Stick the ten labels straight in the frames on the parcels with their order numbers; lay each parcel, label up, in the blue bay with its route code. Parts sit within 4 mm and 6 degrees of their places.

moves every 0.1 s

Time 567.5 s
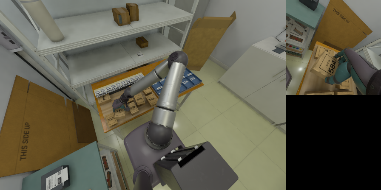C556 R451685336501600500402501482051t516503625i515594627m506543565r491541558l479540552e540571351

R500497498499518501500
R499495501501522501500m500501499r500501499
R499496502501528501500
R500497502502536500500
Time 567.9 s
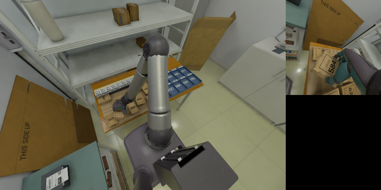C556 R451684335500600498400500509052t515503625i515595627m506545563r490542556l478541551e510550337

R500498502502542500500
R502498502502545499500
R503499501501547499500
R503499501501548499500
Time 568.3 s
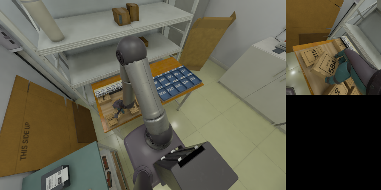C556 R450684336499600499417500556052t515503625i515595627m506545562r490542556l478541551e489546322

R502499499501548499500
R502499499501547499500
R502500498500546499500
R501500498500544500500e470504458
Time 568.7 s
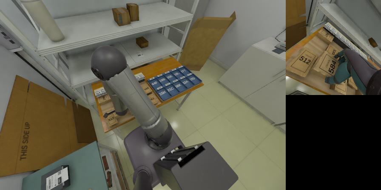C556 R451684337500600501459499591052t515503625i515595627m506545562r490542556l478541551e475545306

R500500497500542500500
R500501497499542500500
R501501497499544500500
R501502497499546500500
